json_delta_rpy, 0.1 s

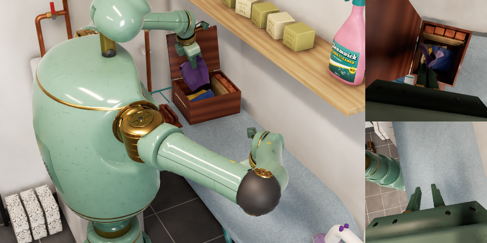R 368 -219 1008, 9 43 -90, 99 5 12, 26. L 460 372 1067, 27 16 -95, 1 -99 -17, 3. Base. Camera -268 -1173 2016, 33 75 -58, 91 -41 -1

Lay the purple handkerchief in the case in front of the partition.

{"left": {"position": {"x": 1.1, "y": 1.7, "z": -3.2}, "rotation": {"roll": 0.4, "pitch": 0.4, "yaw": 0.2}, "grip": 0.04}}
